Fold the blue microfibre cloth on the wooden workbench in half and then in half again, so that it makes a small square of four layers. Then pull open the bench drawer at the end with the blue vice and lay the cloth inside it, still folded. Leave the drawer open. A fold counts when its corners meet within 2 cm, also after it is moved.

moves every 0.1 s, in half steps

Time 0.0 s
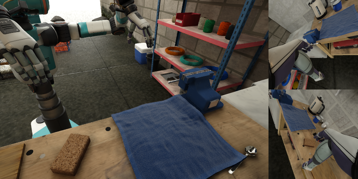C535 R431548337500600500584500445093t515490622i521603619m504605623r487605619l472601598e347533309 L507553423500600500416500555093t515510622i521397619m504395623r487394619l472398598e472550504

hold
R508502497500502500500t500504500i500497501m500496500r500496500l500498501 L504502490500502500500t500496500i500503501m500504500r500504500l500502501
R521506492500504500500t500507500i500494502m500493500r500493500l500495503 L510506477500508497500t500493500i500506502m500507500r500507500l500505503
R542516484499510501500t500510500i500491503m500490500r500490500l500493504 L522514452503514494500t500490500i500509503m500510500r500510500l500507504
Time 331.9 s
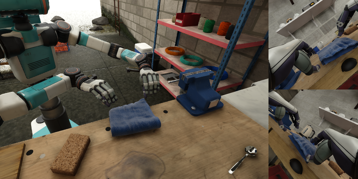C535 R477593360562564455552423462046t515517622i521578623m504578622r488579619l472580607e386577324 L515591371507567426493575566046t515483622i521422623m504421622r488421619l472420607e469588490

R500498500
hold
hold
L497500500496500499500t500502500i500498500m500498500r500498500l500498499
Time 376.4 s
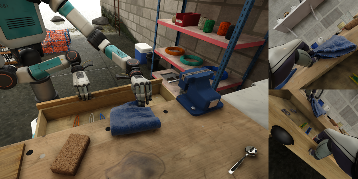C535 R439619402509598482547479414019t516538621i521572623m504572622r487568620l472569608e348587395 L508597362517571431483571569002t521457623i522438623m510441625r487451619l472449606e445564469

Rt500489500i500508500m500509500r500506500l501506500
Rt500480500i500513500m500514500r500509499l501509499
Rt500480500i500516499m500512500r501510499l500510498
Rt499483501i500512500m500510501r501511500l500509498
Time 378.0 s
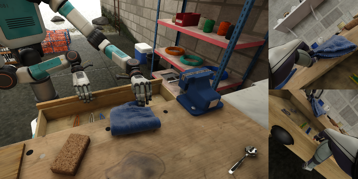C535 R439619402509598482547479414093t515490622i521603619m504605623r487606620l472602598e348587395 L508597362517571431483571569002t521457623i522438623m510441625r487451619l472449606e445564469

R500496500
R501490499
R500478500499500499500
R499464499497500497500
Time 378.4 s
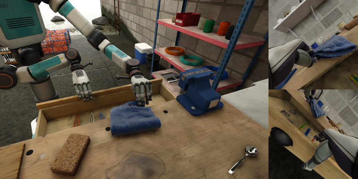C535 R439616402510598481547478414093t515490622i521603619m504605623r487606620l472602598e348587395 L508597362517571431483571569002t521457623i522438623m510441625r487451619l472449606e445564469

R501442496494498495500
R505428491490494493500
R512440481485486489500
R520458469482482487500e502496448
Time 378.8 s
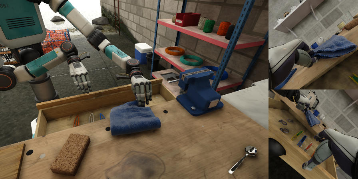C535 R441603398518595473551468420093t515490622i521603619m504605623r487606620l472602598e350587392 L508597362517571431483571569002t521457623i522438623m510441625r487451619l472449606e445564469

R526474459479478484500
R530482452481476483500
R531484450481476483500
R533484449479476481500
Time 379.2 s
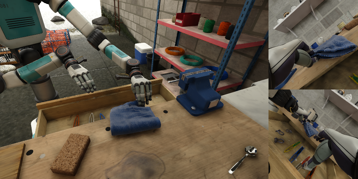C535 R449598387536586464559449437093t515490622i521603619m504605623r487606620l472602598e348585378 L508597362517571431483571569002t521457623i522438623m510441625r487451619l472449606e445564469

R536488449479476481500e491482430
R538496448482478481500e496478432
R550506445485480481500
R561514442488482481500
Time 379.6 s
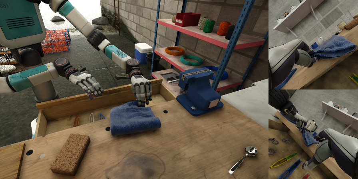C535 R460597375554574460559433455093t515490622i521603619m504605623r487606620l472602598e347581363 L508597362517571431483571569002t521457623i522438623m510441625r487451619l472449606e445564469

R566520438488482481500
R566522438488482481500e527478467
R564522441488484481500e533476473
R558520445489484482500
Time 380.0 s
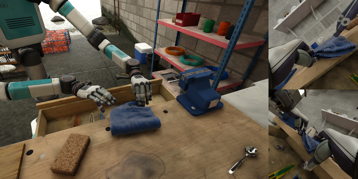C535 R475602362569562461554421469093t515490622i521603619m504605623r487606620l472602598e353576356 L508597362517571431483571569002t521457623i522438623m510441625r487451619l472449606e445564469

R547512456492488485500
R534506469495494490500
R527502473495498493500
R524500473498500493500
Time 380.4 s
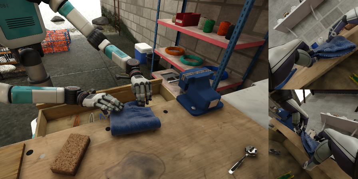C535 R483603354575555462549416475093t515490622i521603619m504605623r487606620l472602598e359573355 L508597362517571431483571569002t521457623i522438623m510441625r487451619l472449606e445564469

R523500475498500493500
R523498475497500494500
R520500478497500494500
R516498482
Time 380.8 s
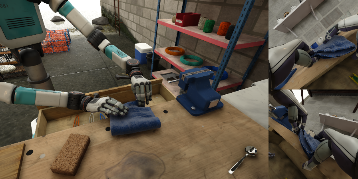C535 R488603349577551461545414477093t515490622i521603619m504605623r487606620l472602598e364571356 L508597362517571431483571569002t521457623i522438623m510441625r487451619l472449606e445564469

R508498491499502499500
hold
hold
Rr500499500
R497494500t500504500i500497501m500496500r500496500l500498501
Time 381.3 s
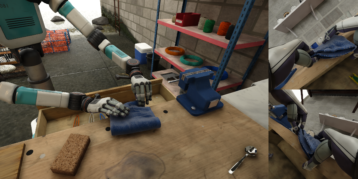C535 R488603348577550461545414477093t515490622i521603619m504605623r487606620l472602598e366571357 L508597362517571431483571569002t521457623i522438623m510441625r487451619l472449606e445564469

R497490503t500507500i500494502m500493500r500493500l500495503
R497492503501500501500t500510500i500491503m500490500r500490500l500493504
R497494503503500503500t500511500i500489503m500489500r500489500l500493503
R497494506502500504500t500511500i500489502m500489500r500489500l500493503
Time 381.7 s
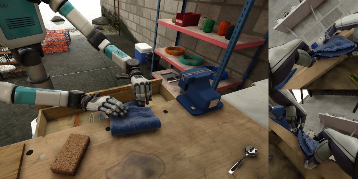C535 R488601348576551461546414476080t515500622i521594622m504595623r487595620l472595602e364571356 L508597362517571431483571569002t521457623i522438623m510441625r487451619l472449606e445564469

R496492510502500504500t500511500i500489502m500489500r500490500l500493503
R495492512502500504500t500510500i500489501m500489500r500490500
R495492512502500504500t500508500i500490500m500489500r500490500l501494502
R495488512503500506500t500506500m500495500r500496500l501493502
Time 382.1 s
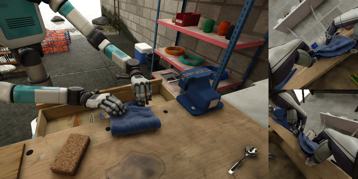C535 R487600351574555462549416475054t515512622i521581623m504582623r487583620l472588605e363571355 L508597362517571431483571569002t521457623i522438623m510441625r487451619l472449606e445564469

R498486511505500507500t500505500i500501500m500496500r500496500l500492502
R499486510505500507500t500505500i501500500r500497500l500497501
R498488509503500508500t500502499i500495499m500496499r500495500l500496501
R497488506503500508500t501516496i500485498m500492498r500493499l500494501e498494487
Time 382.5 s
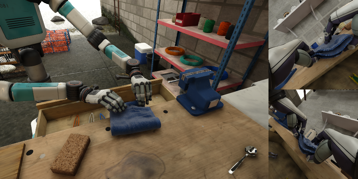C535 R486598353571560464553420472045t515517622i521578623m504578623r488578620l472581606e362571355 L508597362517571431483571569002t521457623i522438623m510441625r487451619l472449606e445564469

R497486503505500507500t500498500i500504500m500500499r500500499l500499500
R499486501505500507500t500499500i500505500m500502500l501500500
R500488503503500508500i500506501r500503500l500502500
R501490501503500508500
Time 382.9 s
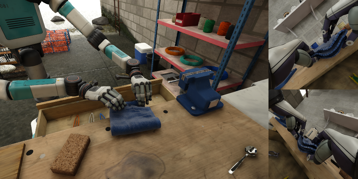C535 R486595354567565465558424470043t515519621i521578623m504577622r487577619l473579607e362570352 L508597362517571431483571569002t521457623i522438623m510441625r487451619l472449606e445564469

R500492500505498507500i500499500
R499494499505500507500
R497496500503500508500
R499498501
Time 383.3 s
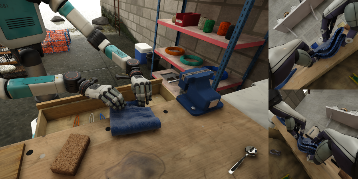C535 R486594354563570468562429468043t515519621i521577623m504577623r487578619l472579607e362569351 L508597362517571431483571569002t521457623i522438623m510441625r487451619l472449606e445564469

hold
hold
R497500500501500501500t500501500i500498500m500499500r500498500l500498500
R496502502t500504500i500495500m500496500r500495500l500495501
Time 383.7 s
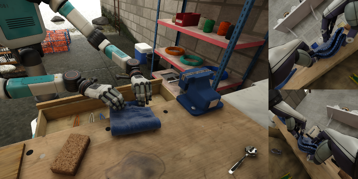C535 R485594354563571468563430467042t515519621i521576623m504577623r487577619l472578607e362569350 L508597362517571431483571569002t521457623i522438623m510441625r487451619l472449606e445564469

R494502500l500495501
R496502502501500501500i500495500m500496500r500495500l500493501
R496502502t500503500i500496500m500496500r500495500l500494500
R496502502t500503500i500496500m500496500l500497500
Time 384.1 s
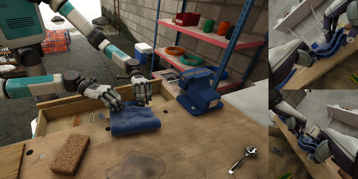C535 R485595354562572469564431467033t515523621i521570623m504571623r488570619l472570608e361569350 L508597362517571431483571569002t521457623i522438623m510441625r487451619l472449606e445564469

R493504502500500503500i500496500m500496500r500495500l500498500
R493504502t500503500i500496500m500496500r500495500l500496500
R496502502t500503500i500495500m500496500l501495500
R496502502501500501500t500504501i500495500m500496501r500495500
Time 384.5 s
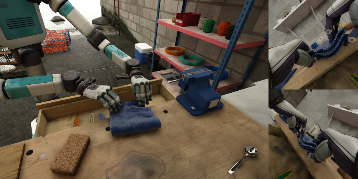C535 R483596354561573469565431467025t515526622i521565623m504567623r488565619l472566608e360569350 L508597362517571431483571569002t521457623i522438623m510441625r487451619l472449606e445564469

R494504503i500495499m500496500r500495500l500495500
R494504503t499504500i500495499m500495500l500494500
R494504503t499506500m500494500r500495500l500494500
R496504502t500506500i500499500r500495500l500493499
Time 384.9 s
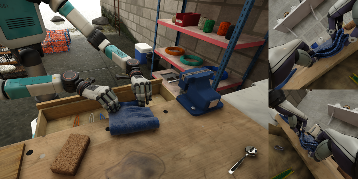C535 R482597355561573469565432466015t515531622i521560622m504562623r487560619l472560608e359570350 L508597362517571431483571569002t521457623i522438623m510441625r487451619l472449606e445564469

R496502502t500506500m500494500r500495500l500493499
R496502502t500506500i500499500m500493500r500495500
Rt500506499i500498499m500493499r500494500l500498500
R497502500t500507499i500496499m500492499r500494500l500499500
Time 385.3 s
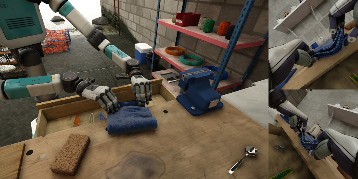C535 R482597355561573469565432467010t515534623i521561622m503558624r487555620l472554607e359570350 L508597362517571431483571569002t521457623i522438623m510441625r487451619l472449606e445564469

Rt500507499i500498499m501491498r500493499l500496499
Rt500503499i500499500m501495498r500493499
Rm501497498
Ri500499500r501497499
Ri500498500
hold
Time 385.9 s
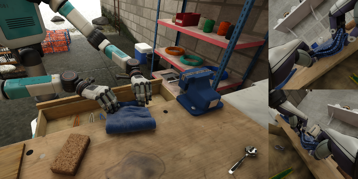C535 R482597355561573469565432467010t515534623i521561622m504556624r487552621l472550606e359570350 L508597362517571431483571569002t521457623i522438623m510441625r487451619l472449606e445564469

Le491506492
R500504500i500496499 Le482514487
Ri500495499 L499500499e479516484
Le479516481
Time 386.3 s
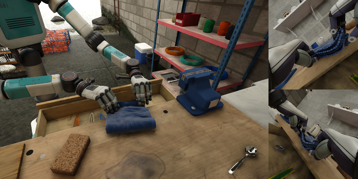C535 R482597355561573469565432467009t515533623i521559622m504557624r487552620l472550606e359570350 L508597362517571431483571569002t521457623i522438623m510441625r487451619l472449606e442566467

Ri500497499 Le478516480
Ri500495499 Le482512481
hold
Ri500495499
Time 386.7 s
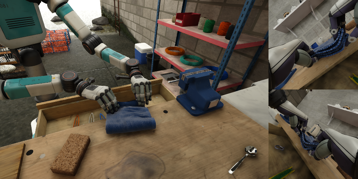C535 R482597355561573469565432467009t515533623i522557622m504556624r487552620l472550606e359570350 L508597362517571431483571569002t521457623i522438623m510441625r487451619l472449606e438568464

Ri500495499
hold
Ri499495499
Rt501514496i499495499m500494498r501496498l500501500
Rt503528488i498487496m501490496r501494498
R500500500t506540477i498480491m501486493r501493497
Rt507541475i498478490m501486492
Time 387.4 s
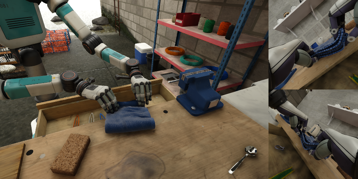C535 R482597356561573469565432467005t515536622i522556621m504555624r488550620l472551606e359570350 L508597362517571431483571569002t521457623i522438623m510441625r487451619l472449606e439568464

R500498497r501494497
Rm501486493
R499498499m501485493l500499500
hold
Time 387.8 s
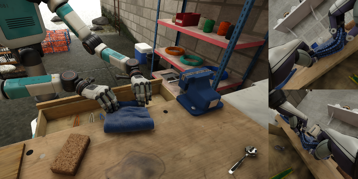C535 R482597355561573469565432467004t516537622i523556621m505556624r488547618l472551606e359570350 L508597362517571431483571569002t521457623i522438623m510441625r487451619l472449606e439568464

Rt505539476i496477490
hold
Rt506540476
Rm502484493
hold
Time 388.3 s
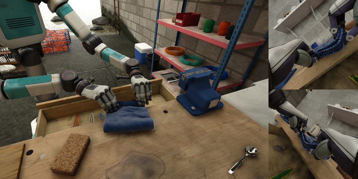C535 R482597355561573469565432467003t515537622i523556621m501554624r488547618l472550606e359570350 L508597362517571431483571569002t521457623i522438623m510441625r487451619l472449606e438568464

R500498500t506541476 L500498500
R499486499504500501500i497476489 L499486501504500501500
R498472496511500502500 L499470501511500502500
R498452496519500503500m504485492e503478473 L497448500517500505500
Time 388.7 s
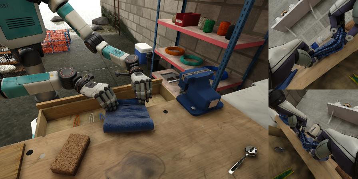C535 R481593355560576474566435463003t515537622i521556621m501554624r488546618l472550606e359569349 L508592362516575436482566573002t521457623i522438623m510441625r487451619l472449606e441567467

R496436496524500506500t507541475e504470466 L496434499523500507500
R493428496526500507500m503484492e504470466 L493428499526502507500
R489430498524500506500e503470467 L487430499524500506500
R486432498520500505500r500499500 L484432499520498505500
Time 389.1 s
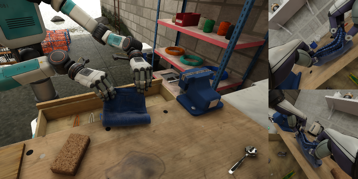C535 R479578355556582489569446451003t515537623i521556621m505555625r488545617l472550606e359562341 L506577362513586451480551584002t521458623i522439623m510442625r487451619l472449606e452556474

R483430495517500505500 L482432500516500506500
R476434494517500505500 L476434497516500506500
R470440492516500503500 L468438493517500505500
R458452489511500502500r500499499 L458452489513500504500
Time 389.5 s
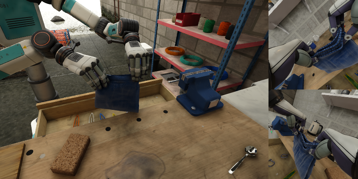C535 R473564353554584499570454445003t515537623i521556621m504555625r488545618l472550606e357557335 L500564361510592462478539589002t521458623i522439622m509442625r487451619l472449606e457549473

R453464490509500502500e469478469 L453464490507500501500
R458478489506500503500 L457476491504502501500
R467488492 L467488492
R483496495501500501500 L481496494501500501500
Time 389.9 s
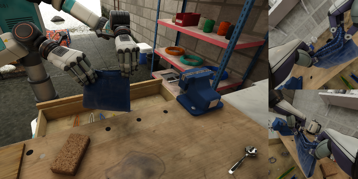C535 R465560351553585501571457444003t515537623i521556621m504554625r488545617l472550606e351553330 L491560360509593465478536591002t521458623i522440622m509442625r487451619l472449606e458548472

hold
hold
hold
R499498501
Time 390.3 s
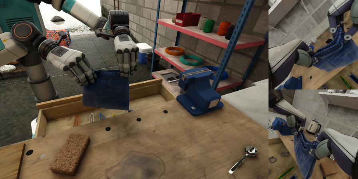C535 R465560351552585502571457444003t515537623i521556621m504554625r488545617l472550606e350553329 L491560359508593465477536591002t521458623i522440622m509442625r487451619l472449606e458548472

hold
L500498503
hold
hold
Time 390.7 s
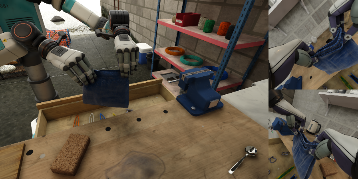C535 R465560351553585502571457444003t515537623i521556621m504554625r488545617l472550606e350553329 L491560360508593465477536591002t521458623i522440622m509442625r487451619l472449606e458548472

hold
hold
hold
hold
